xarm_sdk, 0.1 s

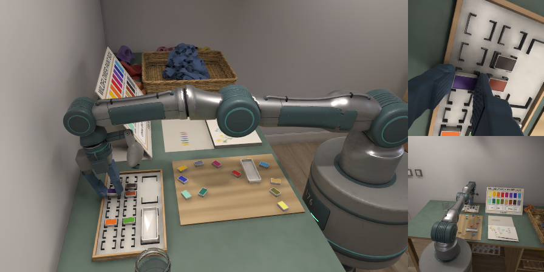R 762 -63 40, -21 1 -98, -98 2 21, 28. Base. Camera 651 634 671, -16 -82 -55, -98 17 4
arm.set_servo_cartesian([762.2, -63.4, 40.1, 167.7, 0.2, -91.4])
arm.set_gripper_position(265)
base.move(0.0, 0.0, 0.0)

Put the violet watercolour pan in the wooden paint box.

arm.set_servo_cartesian([761.9, -63.2, 39.6, 167.6, 0.2, -91.4])
arm.set_gripper_position(234)
base.move(0.1, 0.1, 0.0)
